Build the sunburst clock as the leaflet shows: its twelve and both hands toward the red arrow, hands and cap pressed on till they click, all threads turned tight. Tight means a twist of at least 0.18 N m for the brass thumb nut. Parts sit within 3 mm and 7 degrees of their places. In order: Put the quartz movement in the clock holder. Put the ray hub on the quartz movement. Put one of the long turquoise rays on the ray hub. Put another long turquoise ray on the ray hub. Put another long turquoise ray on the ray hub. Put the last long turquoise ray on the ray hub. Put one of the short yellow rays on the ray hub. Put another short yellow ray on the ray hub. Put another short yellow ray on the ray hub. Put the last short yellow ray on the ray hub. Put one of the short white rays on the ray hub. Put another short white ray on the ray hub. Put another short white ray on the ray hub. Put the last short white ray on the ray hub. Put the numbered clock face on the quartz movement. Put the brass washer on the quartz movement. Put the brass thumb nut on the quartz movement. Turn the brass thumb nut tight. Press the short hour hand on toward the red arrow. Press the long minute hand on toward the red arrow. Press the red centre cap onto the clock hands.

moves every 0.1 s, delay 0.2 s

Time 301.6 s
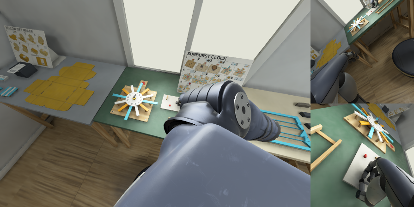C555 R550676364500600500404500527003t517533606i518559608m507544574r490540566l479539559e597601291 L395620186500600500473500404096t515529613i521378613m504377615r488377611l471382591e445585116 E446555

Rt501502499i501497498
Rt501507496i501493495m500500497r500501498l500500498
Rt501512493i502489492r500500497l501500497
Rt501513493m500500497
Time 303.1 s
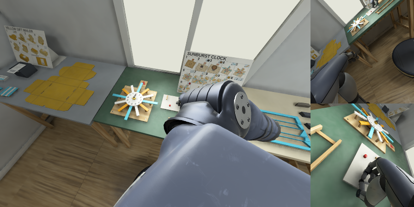C555 R550676364500600500404500527001t518534606i518557608m507544564r490541557l479541552e597601291 L395620186500600500473500404096t515529613i521378613m504377615r488377611l471382591e445585116 E446555

R500497500t501514492r500501499l500501500
R500494500
R500492500
R500492500
hold
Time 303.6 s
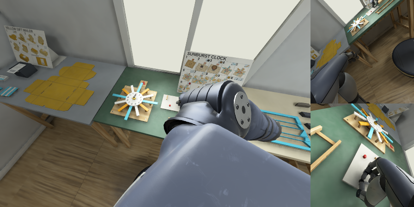C555 R550675364500600500404500527001t517534606i518557608m507545563r490542556l478542551e597600291 L395620186500600500473500404096t515529613i521378613m504377615r488377611l471382591e445585116 E446555

hold
R500500500
hold
R499498500
R493489501
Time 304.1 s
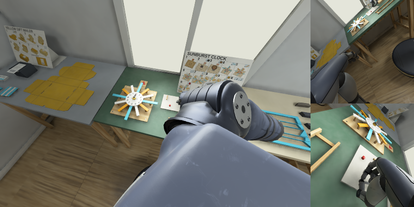C555 R550673364500600500404500527001t517534606i518557608m507545563r490542556l478542551e598599291 L395620186500600500473500404096t515529613i521378613m504377615r488377611l471382591e445585116 E446555

R484480502500501500500
R467476505500503500500
R450477507500505500500
R439480508500506500500
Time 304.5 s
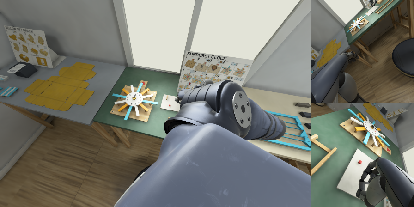C555 R545667365500600500404500528001t517534606i518557608m507545563r490542556l478542551e599598292 L395620186500600500473500404096t515529613i521378613m504377615r488377611l471382591e445585116 E446555

R436484508500507500500
R435488509500507500500
R435490509500507500500
R435492509500507501500
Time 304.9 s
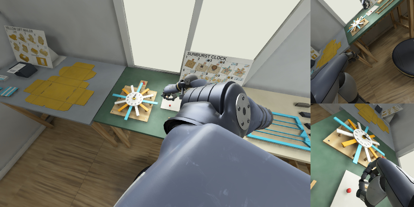C555 R520660368501600500407501536001t517534606i518557608m507545563r490542556l478542551e595599302 L395620186500600500473500404096t515529613i521378613m504377615r488377611l471382591e445585116 E446555

R434493508500507501500
R434495508500507501500e452526526
R435496509500507500500e447526522
R439497508500506500500e446523517
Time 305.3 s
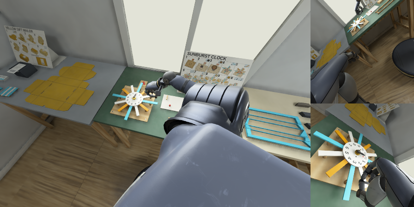C555 R492657372501600500411501545001t517534606i518557608m507545563r490542556l478542551e581607317 L395620186500600500473500404096t515529613i521378613m504377615r488377611l471382591e445585116 E446555

R446498507501505501500
R462504504501504501500
R479508502
R492506501
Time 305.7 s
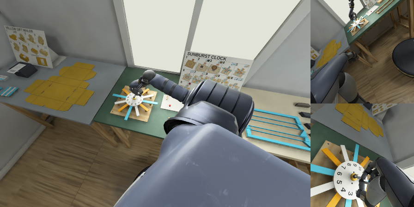C555 R467656376501600500415501553001t517534606i518557608m507545563r490542556l478542551e559617325 L395620186500600500473500404096t515529613i521378613m504377615r488377611l471382591e445585116 E446555

hold
hold
hold
R501502499
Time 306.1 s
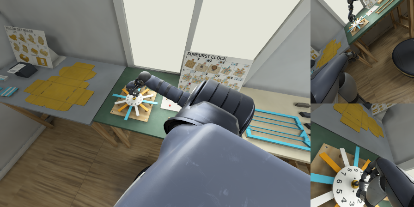C555 R464658376500600500416500554001t517534606i518557608m507545563r490542556l478542551e553619325 L395620186500600500473500404096t515529613i521378613m504377615r488377611l471382591e445585116 E446555

R502504499
R501504499
R501503500
hold
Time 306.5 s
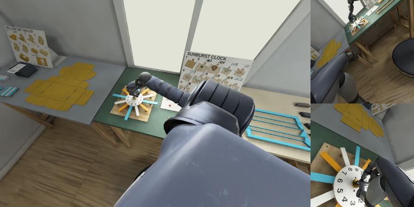C555 R464659376500600500416500554001t517534606i518557608m507545563r490542556l478542551e554619324 L395620186500600500473500404096t515529613i521378613m504377615r488377611l471382591e445585116 E446555

hold
R500500500
hold
Rt502517491i504484490r500501500
R500502500t503524484i505478483
R500505500i506477482
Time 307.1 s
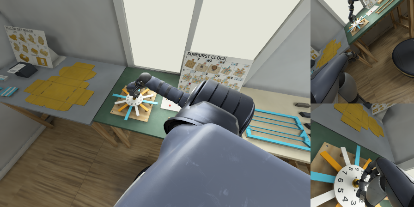C555 R464660376500600500416500554001t517534606i518557608m507545563r490542556l478542551e554619324 L395620186500600500473500404096t515529613i521378613m504377615r488377611l471382591e445585116 E446555

R500506500t504525482i506476481
R500506500r500500499
hold
hold
